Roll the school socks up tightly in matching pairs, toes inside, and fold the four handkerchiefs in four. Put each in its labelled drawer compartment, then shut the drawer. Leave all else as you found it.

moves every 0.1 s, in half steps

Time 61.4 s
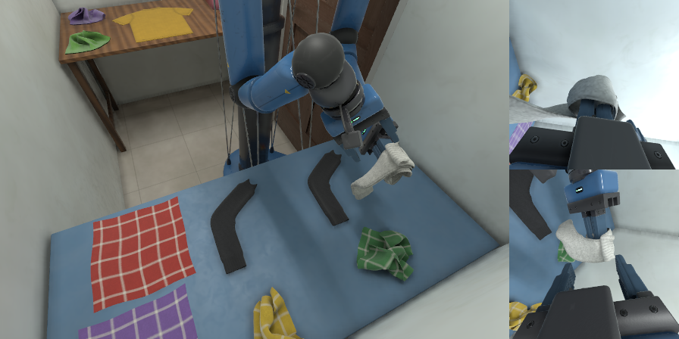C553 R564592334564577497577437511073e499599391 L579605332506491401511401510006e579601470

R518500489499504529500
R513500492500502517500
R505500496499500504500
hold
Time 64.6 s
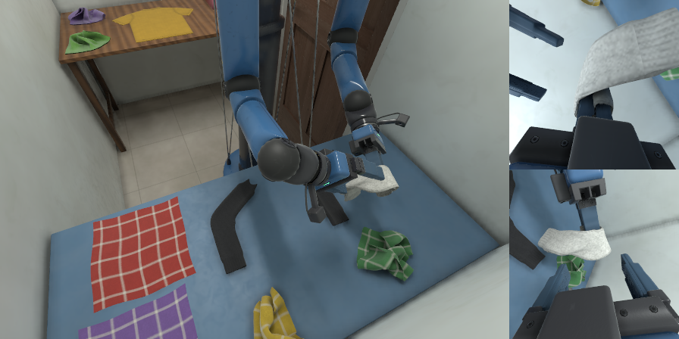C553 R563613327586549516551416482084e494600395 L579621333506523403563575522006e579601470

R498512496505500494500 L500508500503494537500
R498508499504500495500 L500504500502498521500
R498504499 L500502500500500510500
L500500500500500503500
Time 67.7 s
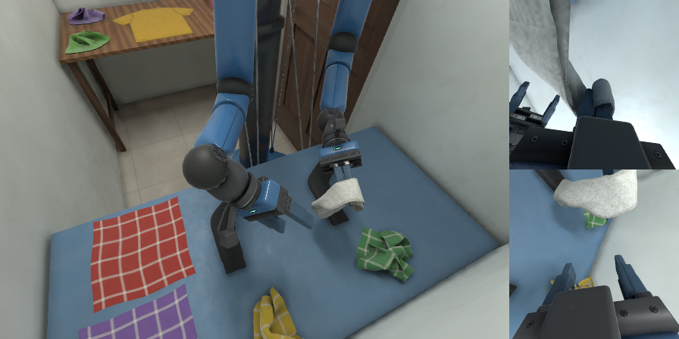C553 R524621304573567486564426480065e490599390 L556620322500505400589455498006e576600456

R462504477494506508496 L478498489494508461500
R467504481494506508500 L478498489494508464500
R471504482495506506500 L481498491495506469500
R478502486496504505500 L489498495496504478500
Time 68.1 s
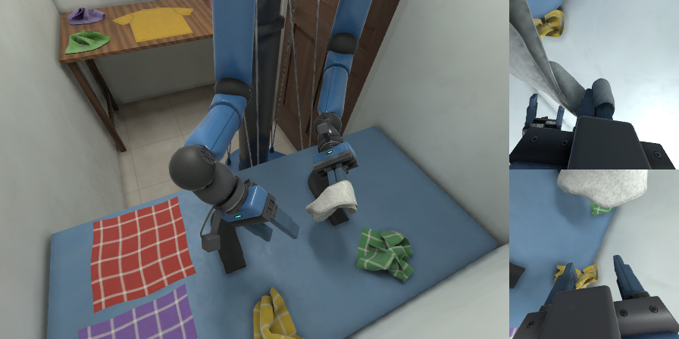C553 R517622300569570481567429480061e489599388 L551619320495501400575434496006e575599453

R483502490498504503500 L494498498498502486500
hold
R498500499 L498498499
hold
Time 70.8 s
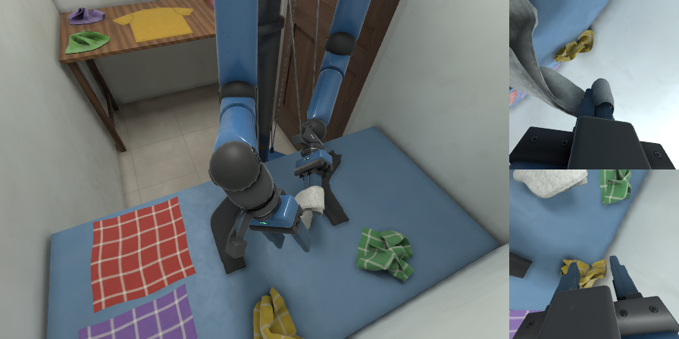C553 R524623295548586482580448470050e492597382 L539638329486512402561423482006e574600455

R506500505502500507500 L489510505
R504500501
hold
hold
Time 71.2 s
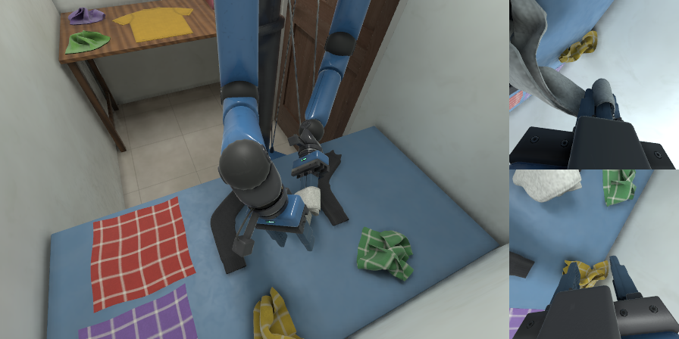C553 R525623296545587483582451469050e493597382 L538639329485513402560422481006e574599455

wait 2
L502500501
R504500501 L504500501 B500500498
R513500502500498500500 L510500503 B500499495
R520500502500496500500 L516500505500498500500 B500498492
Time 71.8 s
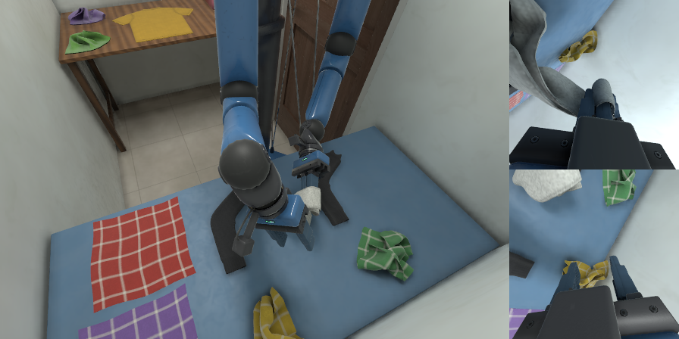C553 R525623296546587483582451469050e493597382 L538639329485513402560422480006e574600455

R528498503500496500500 L523500506500494500500 B500498490
R534498504500494500500 L528498505500494500500 B500498487
R540500506500494500500 L533498506500494500500 B500497484
R546500507500494500500 L537500510500492500500 B500496482
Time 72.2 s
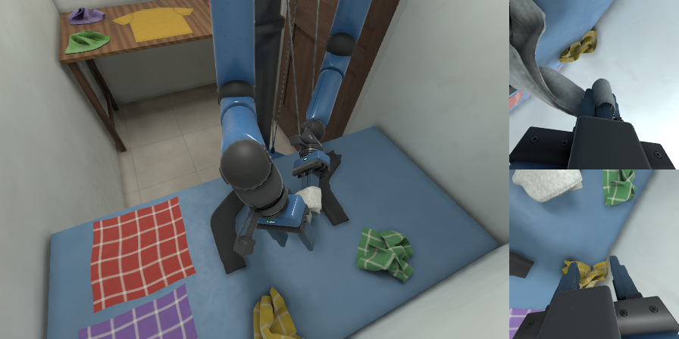C553 R525623296545587483582451469050e491597382 L538639329485513402560422480006e575600455

R549500506500492500500 L540500512500492500500 B500496480
R551498506500490500500 L541498510500492500500 B500496479
R552498506500492500500 L543500510500490500500 B500496479
R554500507500492500500 L545498510498490499500 B500496478
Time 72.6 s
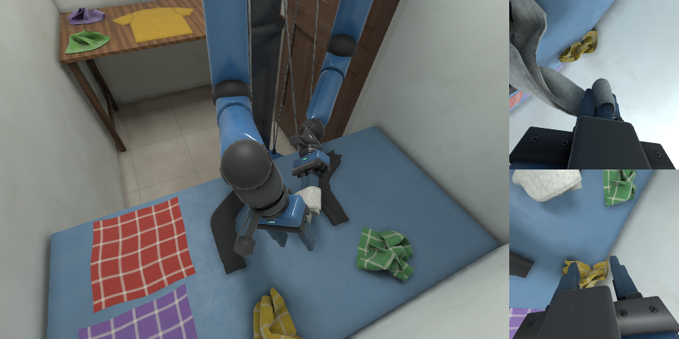C553 R525623296545588483582452469050e488597381 L538639329485513402560422480006e576600455

R553500507500490500500 L544500511500492500500 B500496478
R553498508501492498500 L543500510500492500500 B500496479
R548498507501492498500 L540500510500492500500 B500496481
R544500506500492500500 L536500509500492500500 B500497482
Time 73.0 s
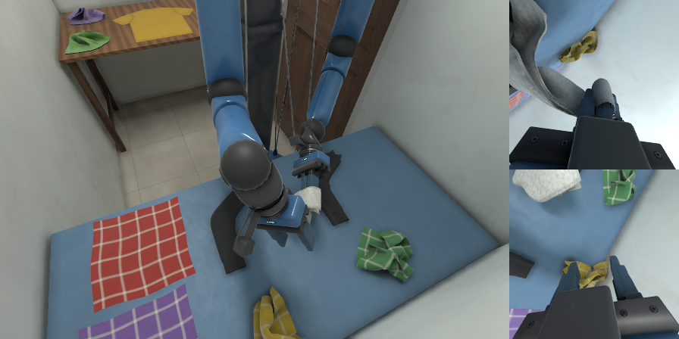C553 R525623296545588483582452469050e485596381 L538639329485513402560422480006e576601455

R538500505498494499500 L530498506500494500500 B500497484
R533498505498496499500 L528500506500494500500 B500497486
R527498504500496500500 L522500505 B500498489
R519500502 L514498504498496499500 B500499493
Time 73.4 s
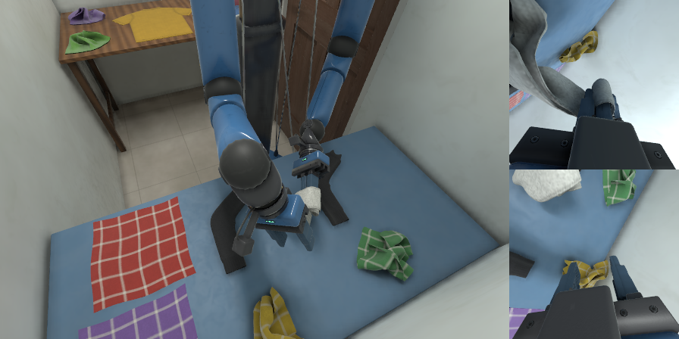C553 R525623296545587482582451469050e483595381 L538639329485513402560422480006e577601454

R510500502500498500500 L508500501 B500499496
L504500502
hold
hold
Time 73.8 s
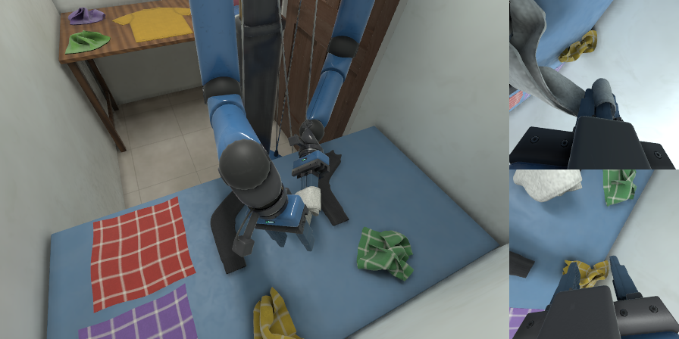C553 R525623296545587483582451469050e483595381 L538639329485513402560422481006e576601454

hold
R503502503501500503492 L497502501
R506504507 L493506501499502497500
R509504510502502505500 L486510503501504494500
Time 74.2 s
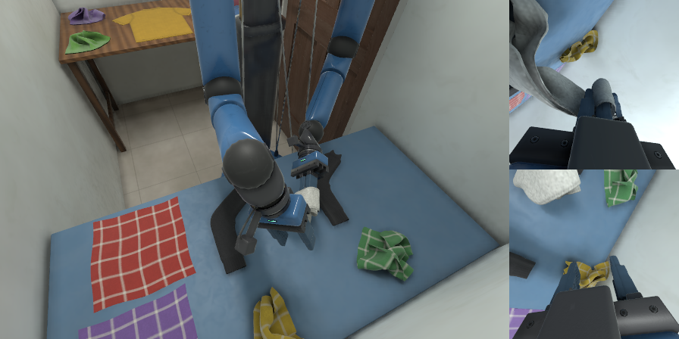C553 R525624297544588483582453469050e483595381 L538640329485513402559422481006e576601454

R512506514503502508500 L481514505501506492500
R515508515504502510500 L478516506500508489500
R516510518504502510500 L478516506500508489500
R514510517504502510500 L478516506500506489500
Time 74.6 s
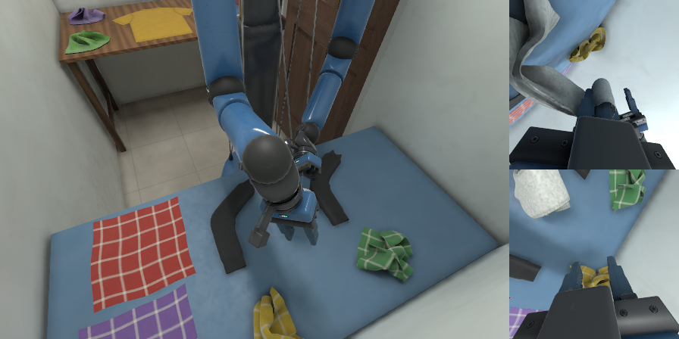C553 R529626301537592485585460466042e485595382 L532644331480514403551417477006e576601452

R514510517504502510500 L477518508501508487500
R516508518504502510500 L478518506500508489500
R516508518504502510500 L478520506500508489500
R517510516504502510500 L476518505500508489500
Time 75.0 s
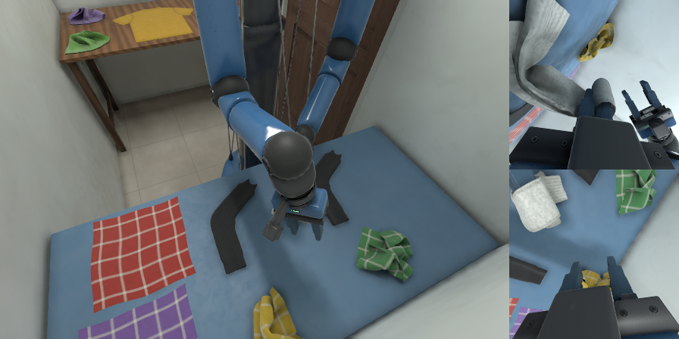C553 R532628304529595488588469463042e487595383 L527648332476516404542413475006e575601451

R516510518504502510500 L476518505500508489500
R514508517504502510500 L478518506500508489500
R514510517504502510500 L477518508500508489500
R516510518505502509500 L477518508500508489500
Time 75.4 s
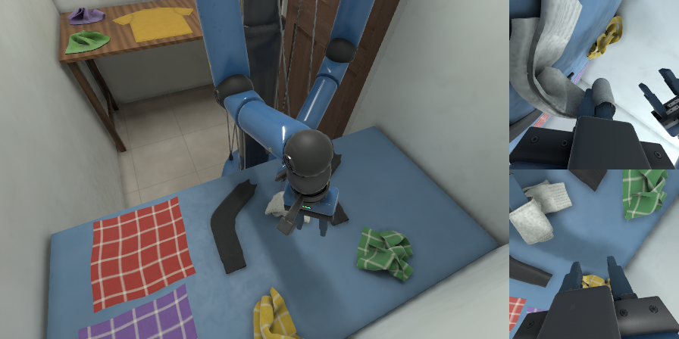C553 R536631308521597491589477461042e490595383 L522652333472518406533410473006e573601448

R516508518505502509500 L478516506500508489500
R514508517504502510500 L478516506500508489500
R512508514503502508500 L478516506499506491500
R511506511502502505500 L485512504501504494500
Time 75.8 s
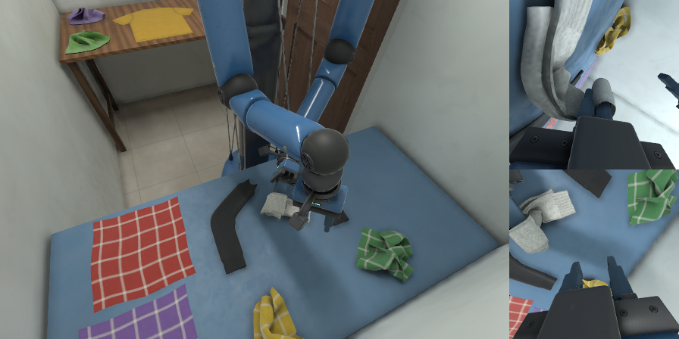C553 R539633311514599493590484459042e492595383 L517656335469520407525408472006e572600446

R508502508502500505500 L491506501500504496500
L496504500
hold
hold
hold
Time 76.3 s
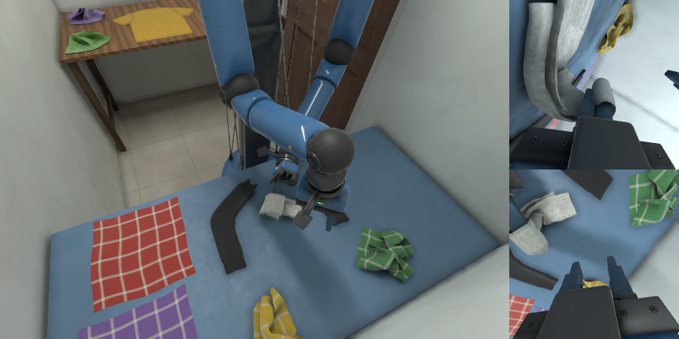C553 R540633312513599494590486459042e493594382 L517657335468520408524407471006e571600445

R503506508502500501500 L501500503
R506510516501500503500
R510516524502498505500 L498498504
R511520531502496505497 L498498506501502498500
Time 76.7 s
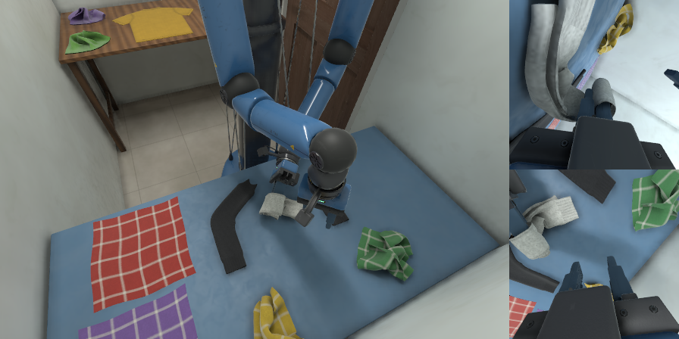C553 R541635315510599495591489459042e494595384 L517657335468520408524407471006e571600446

R511526535502496505500 L499500506
R511530535503496508500 L498498506
R509532534503496508500 L497498507
R507530534503496508500 L497500507
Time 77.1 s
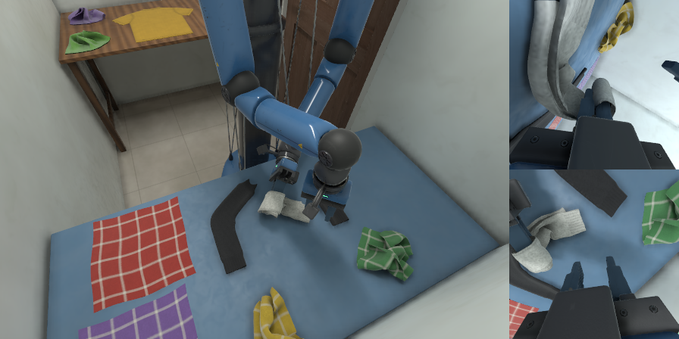C553 R543641322506600497592494462039e494596388 L516656336467521408523407471006e572600447

R501532533503496508497 L499500506500502500500
R496534529504496506500 L499500506
R493536527503498503500 L499500506
R493536525501498503500 L497500507
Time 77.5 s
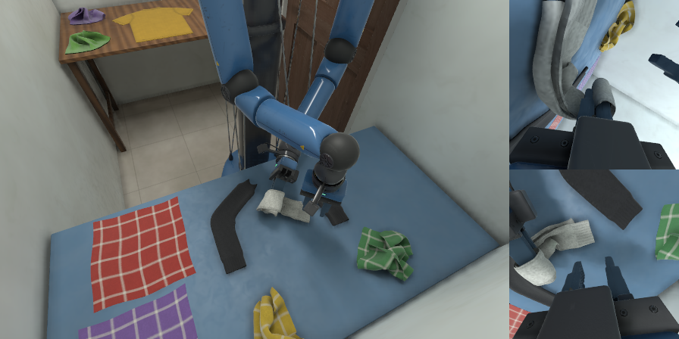C553 R543649329500600500593500464036e493597391 L516657338466521408522407471006e573601448

R492536525500498500500 L497500507499502502500
R492538525500498500500 L498498506
R492540523500498500500 L500498504
R492540523500498500500 L499500506
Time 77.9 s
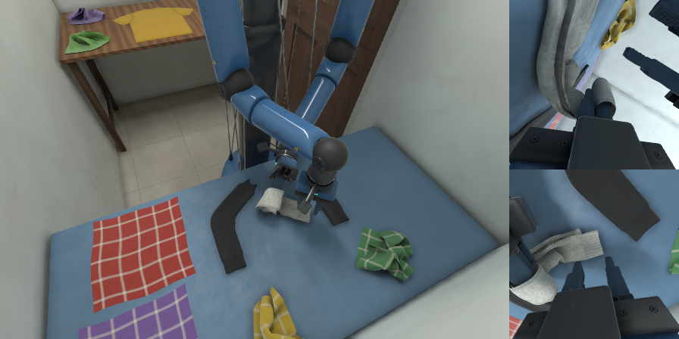C553 R541658335500600500594500466036e490598396 L516657339465520408523407471006e573601449

R493536521 L498500506
R492532518500498500500 L498498506500502500500
R495526513
R496520509 L501500503
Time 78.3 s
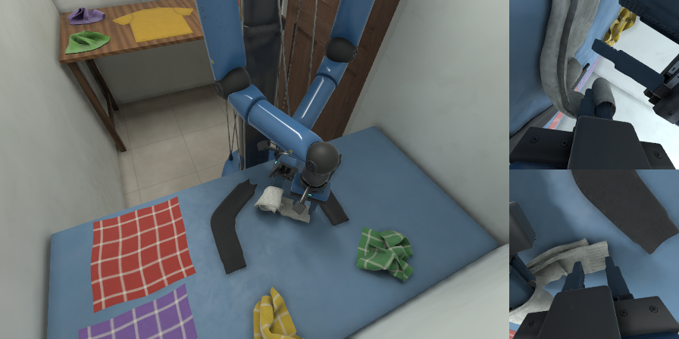C553 R540665339500600500594500467036e488599398 L515656340464520409523407470006e574601449

R498510506 L499500502
hold
L500500500
hold
hold
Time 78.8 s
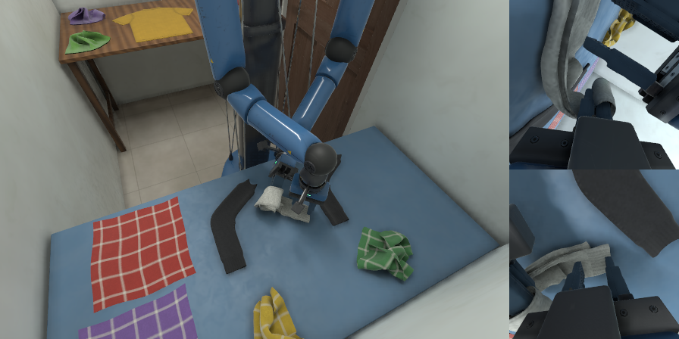C553 R540667339500600500594500467036e487599399 L515657341464520409523407470006e574601450

R497504501500498500500
R492510503
R490512502
R490510502
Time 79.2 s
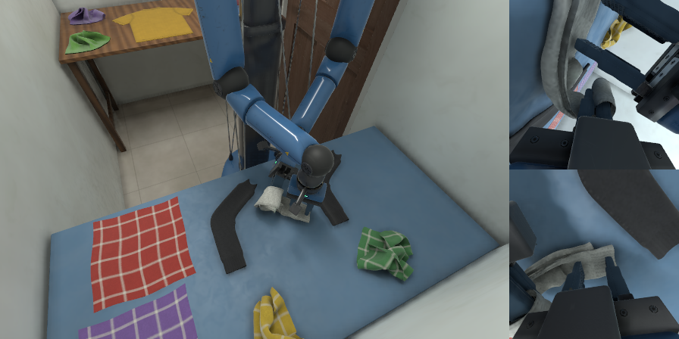C553 R538669340500600500595500468036e487599400 L515657341464520409523407470006e574601450

R490510502
R490510502498498499500
hold
hold
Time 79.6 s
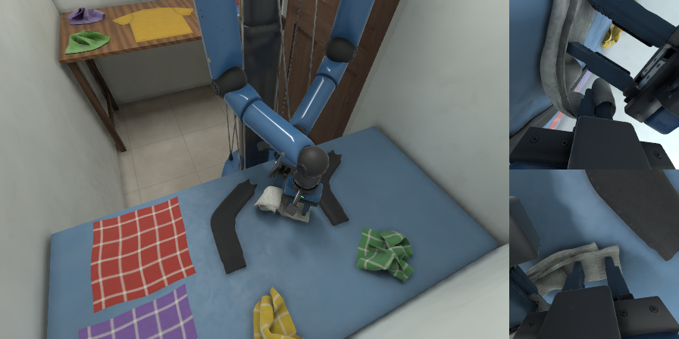C553 R537670340500600500595500468036e486600401 L515657341464520409523407470006e574601450

hold
R500500500
R500502500
R500504500
R500506500
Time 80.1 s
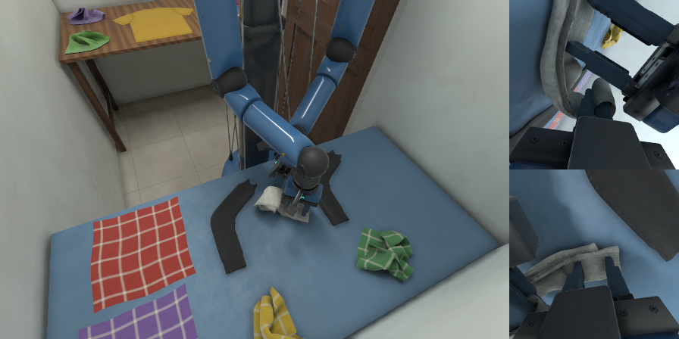C553 R537671340500600500595500468036e486600401 L515657341464520409523407470006e574601450

R499506502
R499506502
R500506500
R500506500
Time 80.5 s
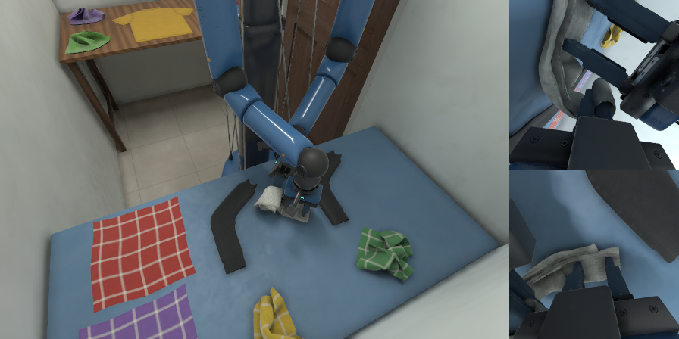C553 R537672340500600500595500468036e486600400 L515657341464520409523407470006e574601450

R500506500501500498492
R500504500
hold
R500506500500500500500
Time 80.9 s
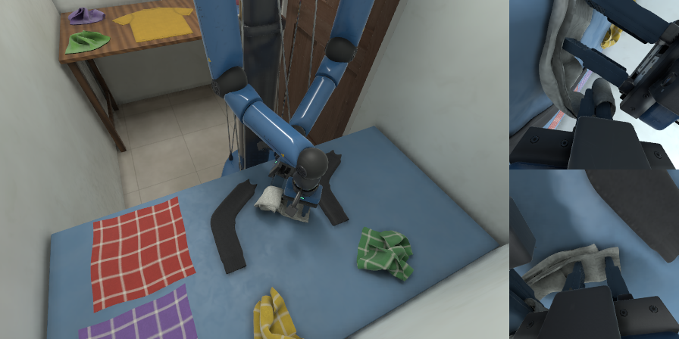C553 R537672340500600500595500468029e486600400 L515657341464520409523407470006e574601449

hold
R500506500500500500503
R500506500500500500497
hold
R500504500
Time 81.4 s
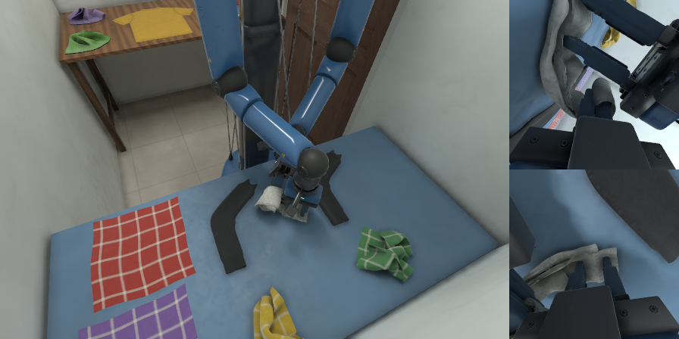C553 R537672340500600500595500468030e486599400 L515657341464520409523407470006e574601449

hold
R499506502
hold
R499504502501500498492
hold
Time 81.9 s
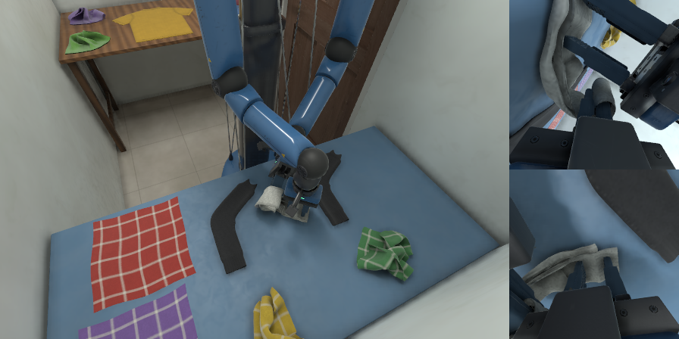C553 R537672340500600500595500468025e486599400 L515657341464520409523407470006e574601450

R499506502
R500506500
R500506500500500500496
hold
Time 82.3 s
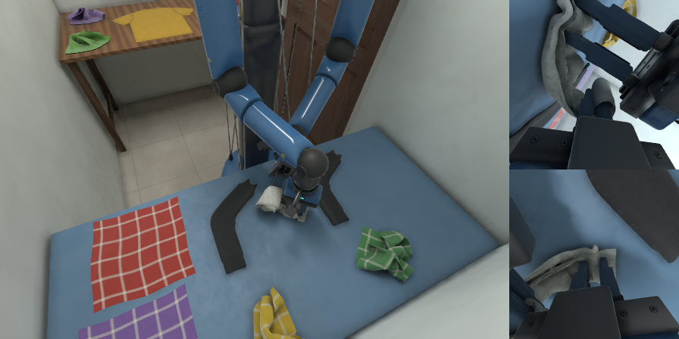C553 R536672340500600500595500468020e486599400 L515657341464520409523407470006e574601450

R500506500500500500494
R500504500
R500506500501500498495
hold
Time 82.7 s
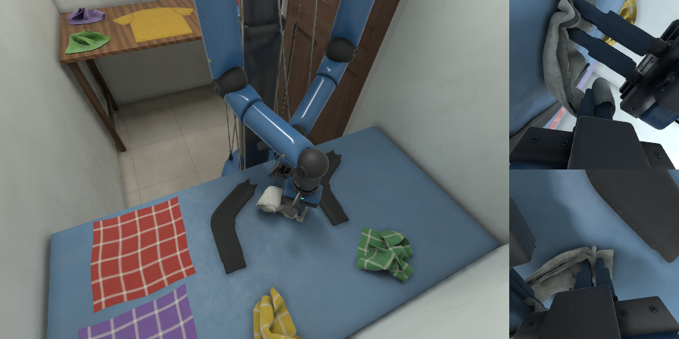C553 R537672340500600500595500468011e486599400 L515657341464520409523407470006e574601450

R500504500498500499496
hold
R499506502
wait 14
R499508502
hold
R499506502
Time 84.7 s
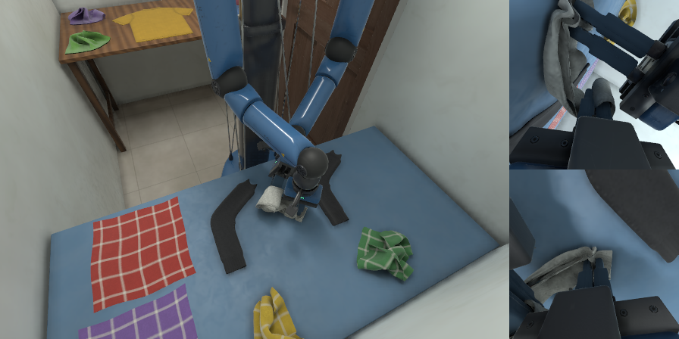C553 R537672340500600499595500468007e486600400 L515657341464520409523407470006e574601450

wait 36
R500504500
R503500499
R503494497
R506488496503500499500 L502498501501500498500
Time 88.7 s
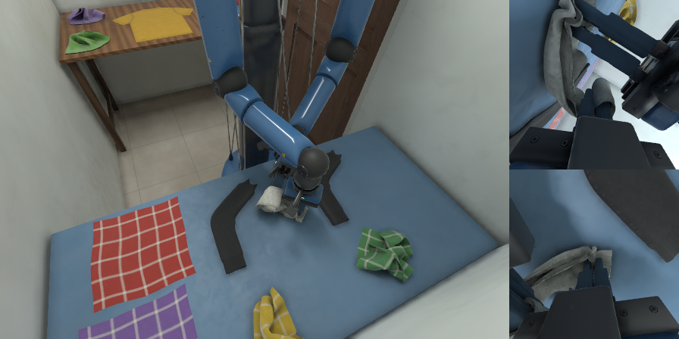C553 R537671340500600500595500468007e486600400 L515657341464520409523407470006e574601450

R512480492 L504496500499500497500
R515472489 L507496499497500497500
R520464489503500499500 L512494498496500494500
R523458488504502500500 L514490497495500491500
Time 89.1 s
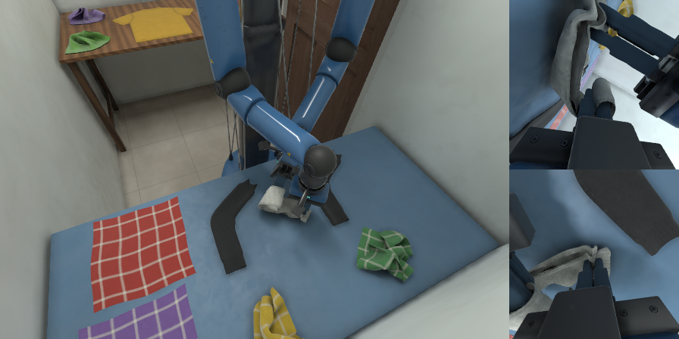C553 R540667338501600501595500468007e488599398 L516656340465520409521406471006e574601450

R526450485505502498500 L519486495492498488500
R528446486505500498500 L522484494491498485500
R526446489505500498500 L524484495490500483500
R524446490506500496500 L524484495489500480500
